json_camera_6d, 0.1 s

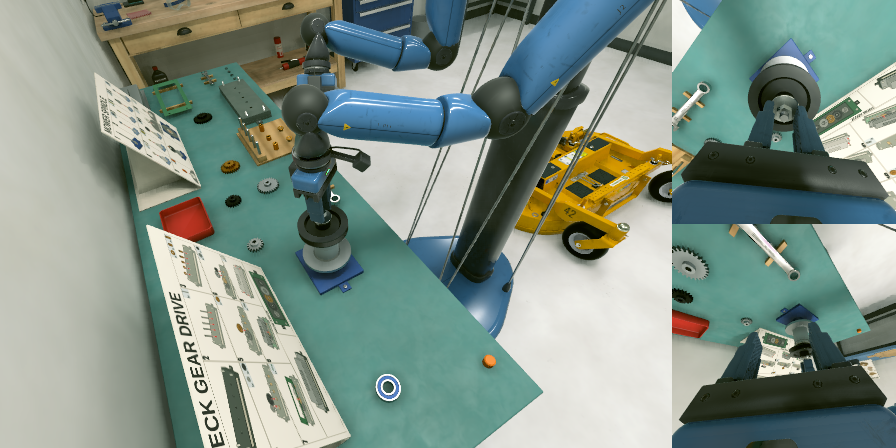R -47 -253 843, 1 97 24, 99 2 -11, 64. L -32 -29 671, 7 66 75, -36 72 -60, 28. Base. Camera 673, -7 -66 -75
{"right": {"position": [-0.047, -0.253, 0.843], "rotation": [0.108, -0.239, 0.965, 0.994, 0.017, -0.107], "gripper": 0.064}, "left": {"position": [-0.032, -0.029, 0.671], "rotation": [0.932, 0.226, -0.282, -0.355, 0.717, -0.599], "gripper": 0.028}, "base": [0.000, 0.000, 0.000]}

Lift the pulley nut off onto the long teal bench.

{"right": {"position": [-0.047, -0.253, 0.843], "rotation": [0.108, -0.239, 0.965, 0.994, 0.017, -0.107], "gripper": 0.064}, "left": {"position": [-0.032, -0.029, 0.671], "rotation": [0.688, 0.507, -0.519, -0.722, 0.549, -0.421], "gripper": 0.028}, "base": [0.000, 0.000, 0.000]}
